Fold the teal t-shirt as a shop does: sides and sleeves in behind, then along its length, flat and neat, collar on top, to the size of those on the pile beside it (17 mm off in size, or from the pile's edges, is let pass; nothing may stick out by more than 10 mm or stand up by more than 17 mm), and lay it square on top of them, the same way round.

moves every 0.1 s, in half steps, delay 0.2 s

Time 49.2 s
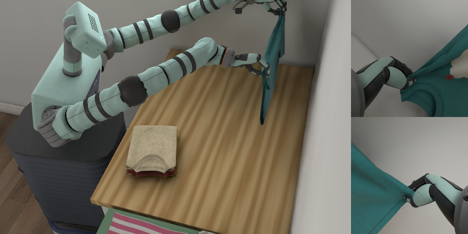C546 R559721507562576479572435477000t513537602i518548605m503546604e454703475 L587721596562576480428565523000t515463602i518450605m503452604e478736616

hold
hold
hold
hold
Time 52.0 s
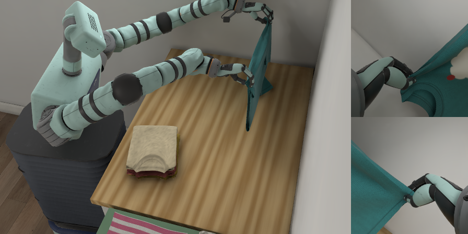C546 R546734510562576481573435477000t513537602i518548605m503546604e451697471 L575734600562576481427565523000t515464603i518450605m503453605e468748633

R468526508501500504500e493492513 L468526508501498502500e477510526
R468526508e496494514 L468526508500500503500
R467526506501500502500 L468524508501500504500
R467526506 L468526508
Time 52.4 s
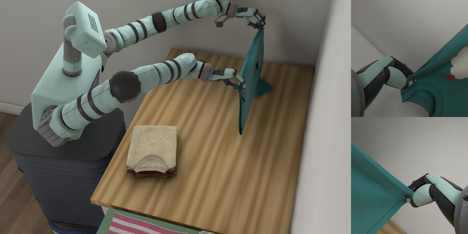C546 R540741512560578481574437476000t513537602i518548605m503546604e449695472 L569741602561577482426563522000t515464603i518450605m503453605e462751640

R469526507501500504500 L468526508501498502500
R469528507 L468526508501498502500
R468526508501500504500 L468526508501500504500
R468526508t505528484 L468524508501500504500
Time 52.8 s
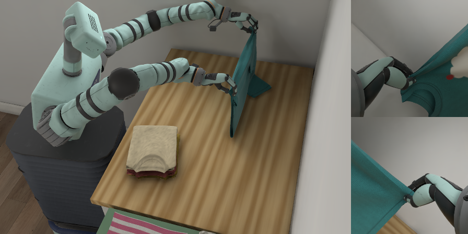C546 R533747514559579482575438476000t513537602i518548605m503546604e449694474 L562747604559579483424562521000t515464603i518450605m503453605e456753646

R468526508502502503500 L468526508501498504500
R468526508501500504500 L468526508
R468526508501500504500i498477488m501490495 L469524507501500504500
R469526507501500504500i498476488 L468526508
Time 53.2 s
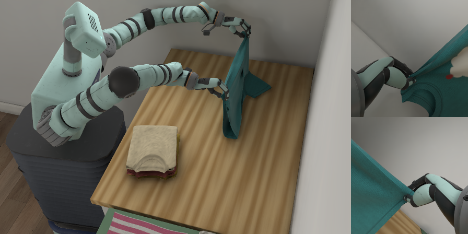C546 R526754516557580482576440475000t513537602i518548605m503547604e449694475 L555754606557580484422559521000t515464603i518450605m503453605e449754651

R469524507501500504500 L468526508501500504500
R468526508501500504500t505528483 L469526509
R468526508502500503500 L468524508501498504500
R468526508501500504500 L468524508501498504500
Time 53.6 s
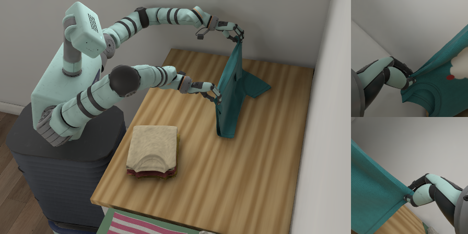C546 R520761518554582483578443475000t513537603i518548605m502546604e449695477 L549760608555582484421557521000t515464603i518450605m503453605e443753655

R468526508501502504500t505529483 L468526508502500503500
R468526508501500504500 L468526508502500506500
R469524507501500504500 L468526508
R469526507501500504500i498475488m502490495 L468524508501500504500
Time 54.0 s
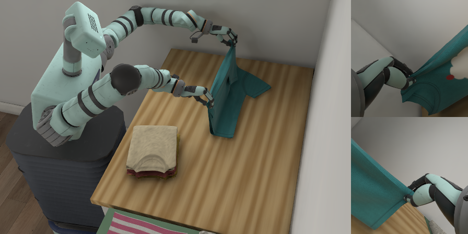C546 R513767521552584483580446475000t513537603i518548605m502546604e449696480 L542767610553584486419555521000t515464603i518450605m503453605e436754658

R468528508501500504500 L469526509501500504500
R468526508501500504500t505529482i498475487e514522504 L469526509501500504500
R468526508504500505500m500489494 L468526508501502504500
R469526507504500505500 L468526508502502506500
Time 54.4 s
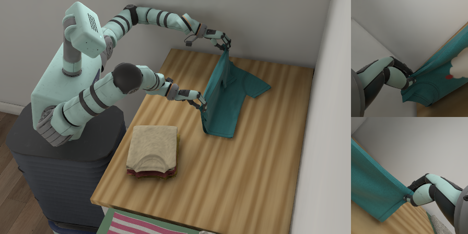C546 R506774523549586484582448474000t513536603i518548606m504546605e450697483 L535774613550586486417552522000t515464603i518450605m503453605e430753661

R469526507501500504500 L468526508
R468526508501500504500t505530482 L468526508501500504500
R468526508502500506500 L468524508502500506500
R468524508502500506500 L468524508502502506500
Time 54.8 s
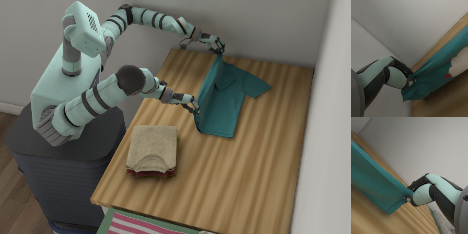C546 R500780525546587485583452474000t513536603i518548606m502545604e452701485 L529780615547587487416549523000t515464603i518450605m503453605e424754663

R468524508501500504500 L468524508501502504500
R466524509501500504500 L466522509501500504500
R466522509502500506500 L465520510502502506500
R466520509502502506500e512528503 L465520510502502506500
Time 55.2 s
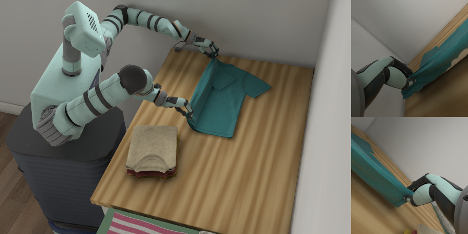C546 R493787527543589487585455473000t513536603i518548606m502545604e453704489 L522787617543589487414545524000t515464603i518450605m503453605e418755664

R465520507502500506500e516536498 L466518509502502506500
R467518506501500504500e515532496 L468516508502502506500
R469514507501500504500e513530500 L471514508501502504500
R475512507501500504500e510526500 L475512507502502503500
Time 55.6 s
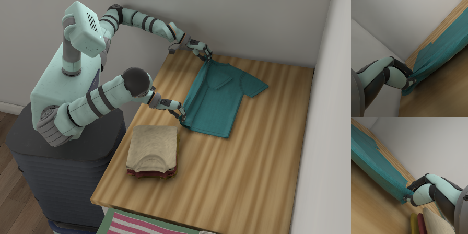C546 R486792529539591488587459472000t513536603i518548606m502545604e455709490 L514792619539591488413541526000t515464603i518451605m503453605e412754665

R479508506502500503500e507518499 L478508505502502503500
R484504502e504514502 L483504504
R487502500501500502500 L488502502500502503500
R493500501 L493498501
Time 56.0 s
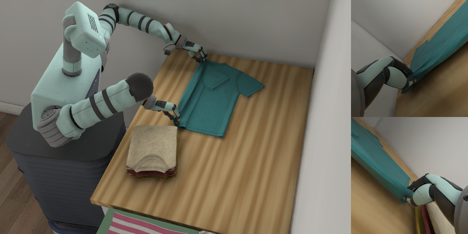C546 R480796531536593488588462472000t513536603i518548606m502545604e457714491 L509796621537592488412538528000t515464603i518451605m503453605e407753666

Lt503471483
hold
hold
hold
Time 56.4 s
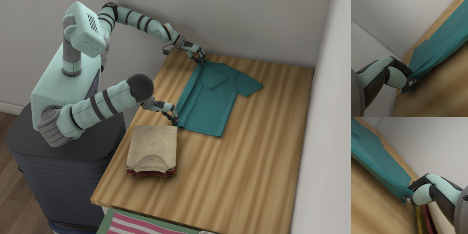C546 R479796532535593489588463472000t513536603i518548606m502545604e457715491 L508796621535593488412537528000t515464603i518450605m503453605e407752666

L499496498m501511494
R499498498 L502496499
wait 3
R497496500t504527484i498477488m502491495 L494496499502500499500t502474485i499522489m502510495
R496496501499500498500t502515493i499486494m501496498 L491496502t500486494i499514495m502505498
